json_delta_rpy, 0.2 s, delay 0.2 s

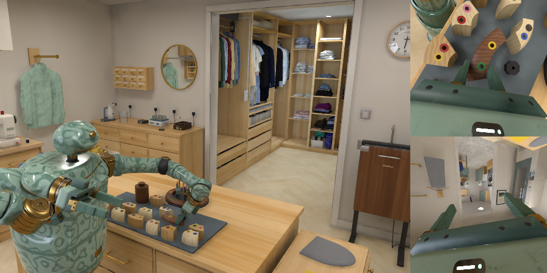R 401 -354 1296, 96 6 -29, -12 97 -21, 110. L 419 292 925, -54 7 -84, 11 99 1, 39. Base. Camera 768 -1069 1671, -16 96 -23, 99 17 1

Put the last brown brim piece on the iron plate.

{"left": {"position": {"x": -9.0, "y": 44.5, "z": 29.0}, "rotation": {"roll": 0.2, "pitch": 0.1, "yaw": -9.6}, "grip": 0.25}}
